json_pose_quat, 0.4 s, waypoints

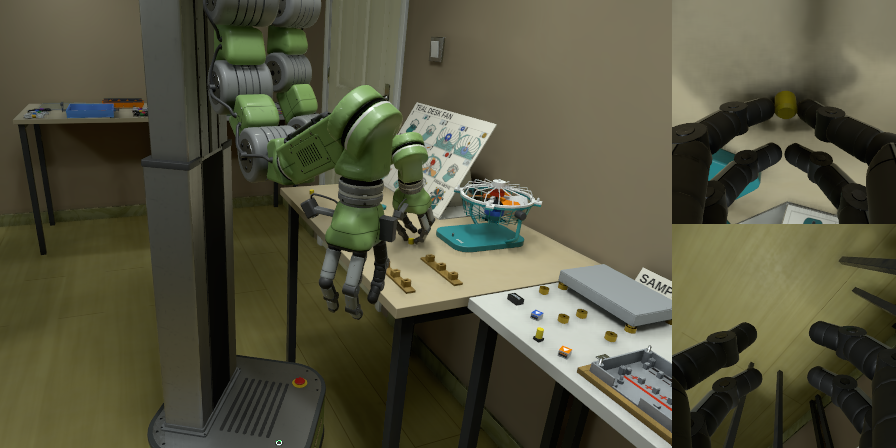R 352 -520 154, 0 0 -100, 34 94 0, 35, tips 19 -26 146, 18 25 147, -18 25 147, -18 -25 146. L 446 88 26, 15 34 -93, -92 39 0, 14, tips 18 16 147, 18 -14 147, -18 -9 146, -18 9 146. Base. Camera 409 -1166 516, -13 93 -36, 99 15 5
{"right": {"position": [0.352, -0.520, 0.154], "rotation": [0.001, 0.175, 0.985, 0.002], "gripper": 0.035, "thumb": [0.019, -0.026, 0.146], "index": [0.018, 0.025, 0.147], "middle": [-0.018, 0.025, 0.147], "ring": [-0.018, -0.025, 0.146]}, "left": {"position": [0.446, 0.088, 0.026], "rotation": [0.158, -0.542, 0.819, 0.103], "gripper": 0.014, "thumb": [0.018, 0.016, 0.147], "index": [0.018, -0.014, 0.147], "middle": [-0.018, -0.009, 0.146], "ring": [-0.018, 0.009, 0.146]}, "base": [0.000, 0.000, 0.000]}

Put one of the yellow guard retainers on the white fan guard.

{"right": {"index": [0.018, 0.026, 0.147], "middle": [-0.018, 0.026, 0.147]}, "left": {"position": [0.467, 0.082, 0.081], "rotation": [0.168, -0.464, 0.865, 0.090], "gripper": 0.000, "thumb": [0.018, 0.006, 0.143], "index": [0.018, -0.001, 0.141], "middle": [-0.018, 0.004, 0.141], "ring": [-0.018, -0.004, 0.141]}}
